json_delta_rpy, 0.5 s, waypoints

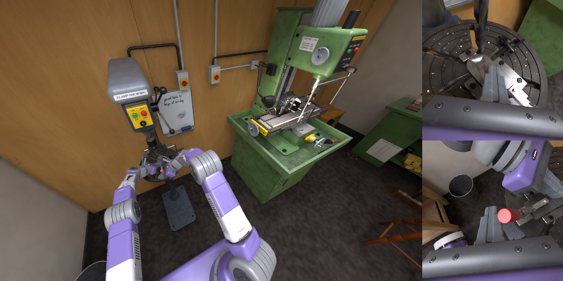R 591 15 1067, 25 66 -71, 93 -37 -1, 0. L 742 5 1010, 53 -62 -58, -76 -64 -1, 0. Camera 38 -39 1815, 64 -33 -69, -46 -89 0

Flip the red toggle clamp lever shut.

{"right": {"position": {"x": 22.3, "y": 0.4, "z": 8.7}, "rotation": {"roll": 0.9, "pitch": -0.8, "yaw": -0.5}, "grip": 0.01}, "left": {"position": {"x": -0.1, "y": 1.1, "z": -13.8}, "rotation": {"roll": 0.7, "pitch": 1.0, "yaw": -0.1}}}
